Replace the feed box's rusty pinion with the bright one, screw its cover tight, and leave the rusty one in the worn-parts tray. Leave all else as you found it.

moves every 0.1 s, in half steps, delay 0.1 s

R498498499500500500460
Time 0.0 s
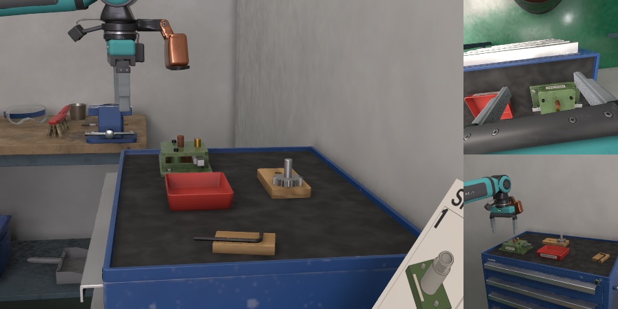C513 R444548546500600500475500597110

R504498501500522500460
R514500502500556500460
R524502503500588500460
R530504503500604500461
R532504503500610500500
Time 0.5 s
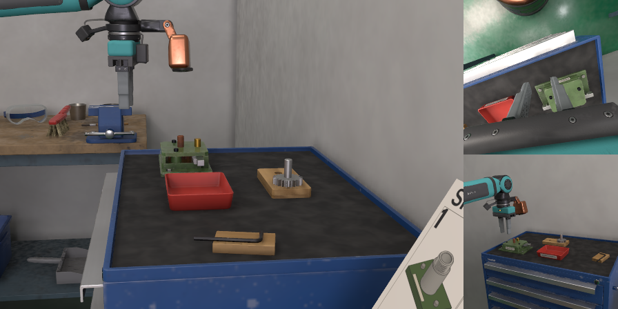C513 R447548546500600500506500600025

R530502503500610500500
R530502504500610500500
R530502504500610500500
R532504503500610500500
R532504503498610499500
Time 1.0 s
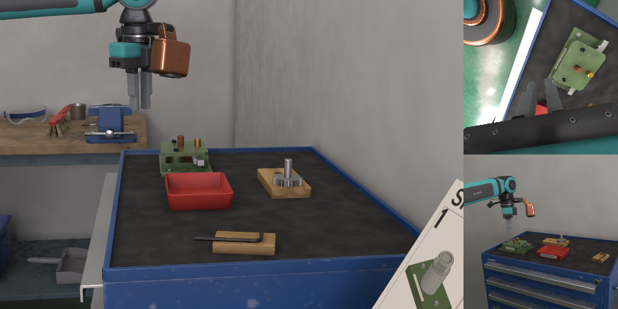C513 R454550547500600500575500566017

R530504503498610499500
R532504505500612500500
R530504504500612500500
R530504503500610500500
R530508503500610500500
